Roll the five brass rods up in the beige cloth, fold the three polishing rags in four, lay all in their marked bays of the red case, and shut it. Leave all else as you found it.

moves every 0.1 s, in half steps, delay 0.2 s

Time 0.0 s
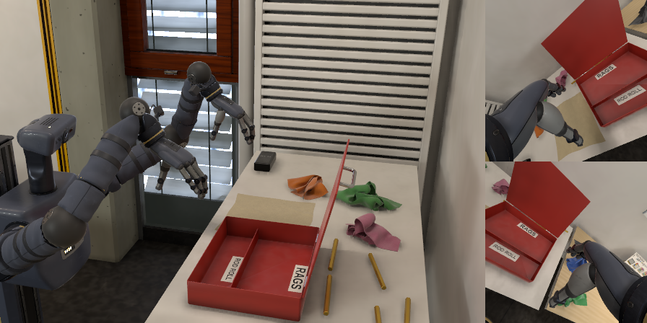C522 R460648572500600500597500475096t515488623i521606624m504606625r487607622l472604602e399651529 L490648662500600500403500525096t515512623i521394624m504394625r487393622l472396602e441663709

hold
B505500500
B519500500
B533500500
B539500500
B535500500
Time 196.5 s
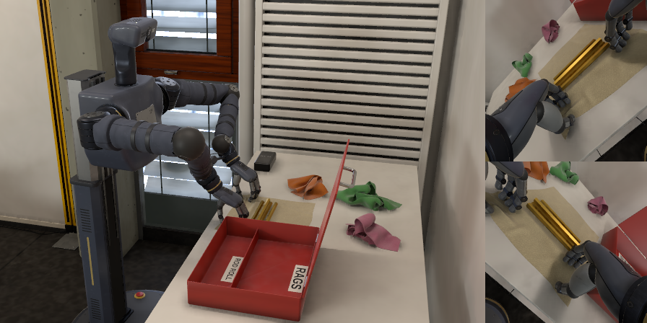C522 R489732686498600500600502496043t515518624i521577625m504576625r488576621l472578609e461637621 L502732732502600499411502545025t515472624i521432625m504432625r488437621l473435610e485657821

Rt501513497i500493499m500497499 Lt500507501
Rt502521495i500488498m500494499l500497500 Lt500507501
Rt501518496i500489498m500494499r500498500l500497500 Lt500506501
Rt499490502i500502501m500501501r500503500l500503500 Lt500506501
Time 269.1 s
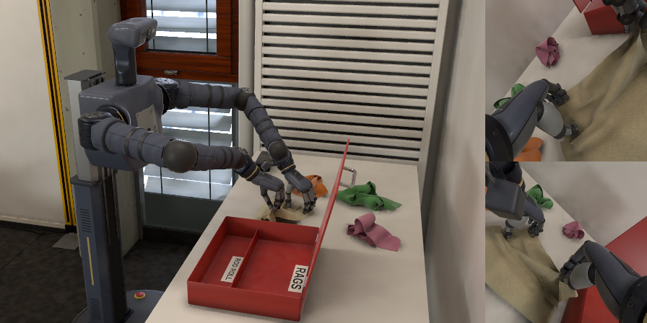C522 R526713677515599500599485495000t513536625i517549625m504546625r488547622l472549610e455643612 L550732711501600499423502564053t514490624i521422625m504421625r488419622l472420609e501654796

Lt500494500i500505500m500505500r500505500l500505500
Lt500494500i500505500m500505500r500506500l500505500
Li500505500m500505500r500506500l500505500
Lt500494500i500505500m500505500r500506500l500505500
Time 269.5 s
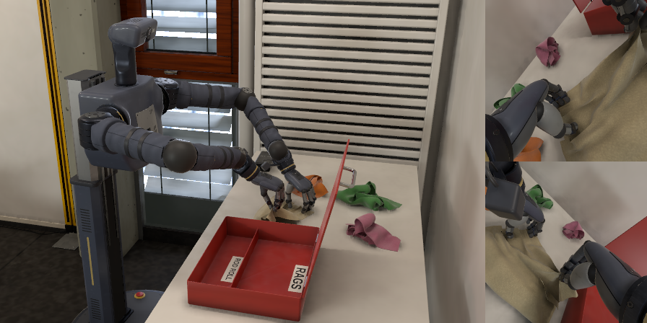C522 R526713677515599500599485495000t513536625i517549625m504546625r488547622l472549610e455643612 L550732711501600499423502564044t515488624i521429625m504427625r488425622l472426609e501654796

Lt500494500i500505500m500505500r500506500l500505500
Lt500494500i500505500m500505500r500506500l501505500
R500500500 Lt500493500i500505500m500505500r499506500l501506500
Lt500493500i500505500m500505500r499506500l500505500
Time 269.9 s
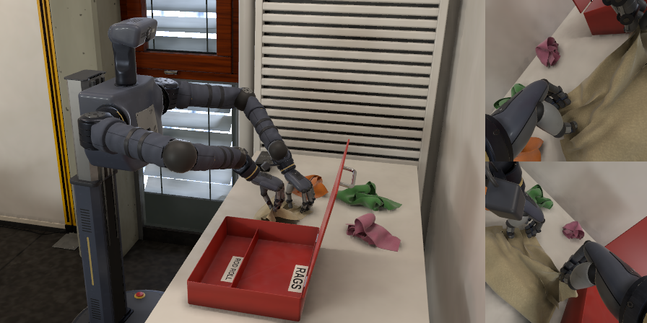C522 R526713677515599500599485495000t513536625i517549625m504546625r488547622l472549610e455642612 L550732711501600499423502564036t515485624i521435625m504433625r488433622l472433609e501654796

Lt501492500i500505500m500505500r500506500l500505500
Lt501492500i500505500m500505500r500506500l500505500
Lt501491500i500505500m500505500r500506500l500505500
Lt500490500i500505500m500505500r500506499l500505500
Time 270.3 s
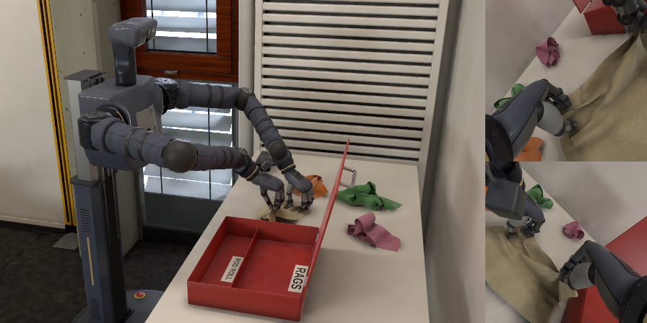C522 R526713677515599500599485495000t513536625i517549625m504546625r488547622l472549610e455643612 L550732711501600499423502564027t514482625i521441625m504440625r487440622l472439609e501654796

Lt500490499i500505500m500505500r500506499l500505500
Lt500489499i500506500m500505500r500506500l500505500
Lt500489499i500506499m500506500r500505500l500506500
Li500505499m500506500r500504500
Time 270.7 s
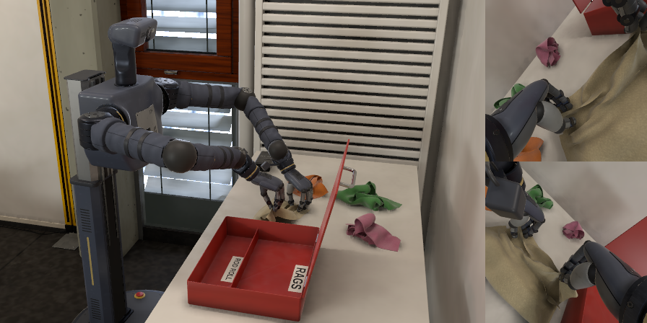C522 R526713677515599500599485495000t513536625i517549625m504546625r488547622l472549610e455643612 L549732711501600499423502564015t515476625i521446626m504446626r487448621l472445609e501654796

Lt500491500
Lt500491499
Lt500490499
Lt500489499
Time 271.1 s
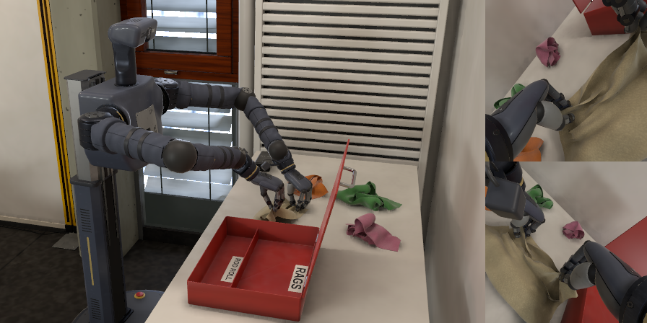C522 R526713677515599500599485495000t513536625i517549625m504546625r488547622l472549610e455643612 L550732710501600499423502564002t515469625i521452625m504452626r487453622l472451609e501654796

Lt500492498i500503499m500502499
Lt501487496i499505498m500503498
Lt501484494i499507497m501504498
hold
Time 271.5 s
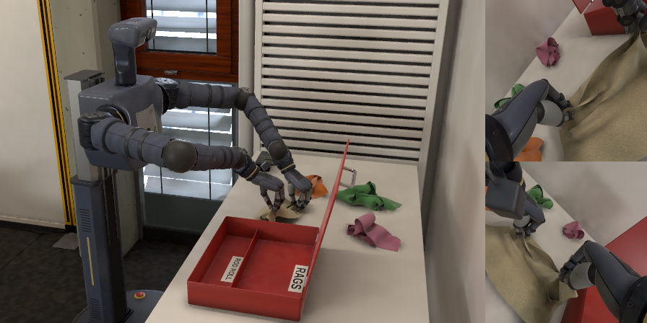C522 R526713677515599500599485495000t513536625i517549625m504546625r488547622l472549610e455643612 L549732710501600499423502564000t515466626i522452625m504453626r487453622l472451609e501654796

Lt501484495
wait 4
Rt504523491i502487494 L501498502500498500500t501483495i499508497
Rt504522492i502487495m501496497 L501492502499496498500t502481494i498509497m500504498
Rt503520493i503488496 L500482504498496497500t502481493
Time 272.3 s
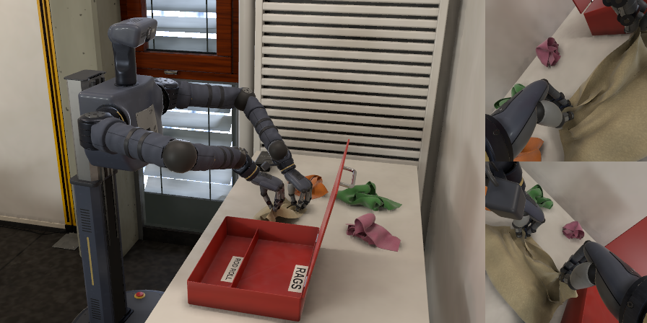C522 R526713677515599500599485495000t513536625i517549625m504546625r488547622l472549610e455643612 L550732710502600498423502564000t515465625i522452625m504453626r487453622l472451609e501654796

R500498500t503519493m501496498 L499476505498496497500i498510496
R500498500 L497474506499494498500
Rt502519494i499490496 L496476509499494498500
R502500499t502518494m500496498 L497478511498494497500t502481494
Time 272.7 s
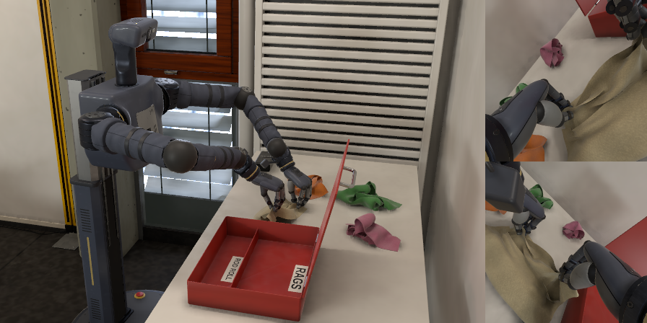C522 R526713677515599500599485495000t515536625i521548625m504547625r488547622l472549610e455642612 L550729711503600498421504561000t514464625i520451625m504453626r487453622l472451609e501654798

L495478512498492497500
L495478515498492497500
L493480516498492497500
R500500500i498491496 L492480518498492497500
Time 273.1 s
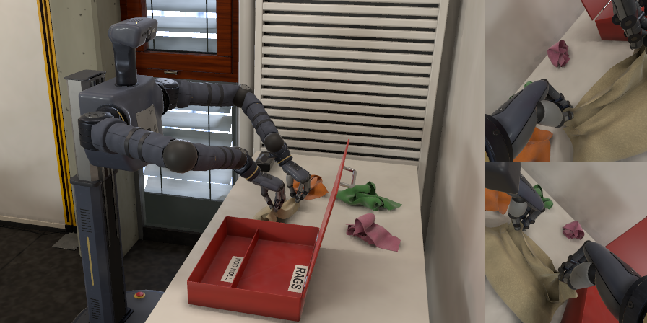C522 R527713677515599500599485495000t515536625i522548625m504547625r488547622l472549610e455643612 L549724714505600497418506557000t514464625i521451625m504453626r487453622l472451609e499652802

L491480517498494497500
L491482517498492497500
R502500499501500502500 L489482513498492497500
L485482513498492497500e491492517
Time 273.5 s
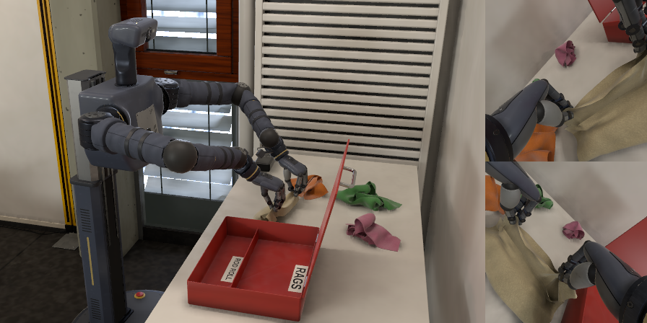C522 R527713677515599500599485495000t515535625i522547625m504547625r488547622l472549610e455643612 L547719717508600495415509552000t514464625i521451625m504453626r487453622l472451609e497652806

R502500499 L486480512498492497500e492492514
R500500500499500503500 L487484510499494498500e494492510
R500500500 L490490506499496498500
L495496503
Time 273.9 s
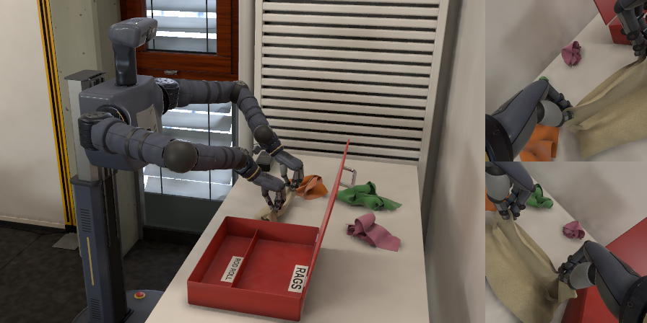C522 R527713677514599500599486495000t515535625i523547625m504547625r488547622l472549610e455643612 L544715720511599494412513546000t514464625i521451625m504453626r487453622l472451609e495651810

R500500500 L499498503500498500500
R500500500
hold
hold
